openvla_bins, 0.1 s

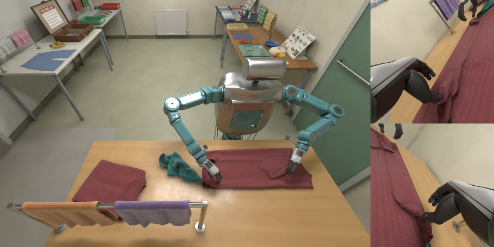R 171 323 978, 22 83 51, 64 27 -72, 30, tips 15 25 124, 21 70 125, 4 69 125. L 618 274 1011, -16 86 49, 51 -35 78, 49, tips 15 -15 124, 21 -79 126, 4 -79 125. Base. Camera 1793, -1 -70 -72

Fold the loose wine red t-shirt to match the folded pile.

129 128 126 131 125 129 75 128 128 128 128 127 128 128 128 128 127 129 125 132 136 134 141 127 130 128 128 126 128 128 126 128 128 128 128
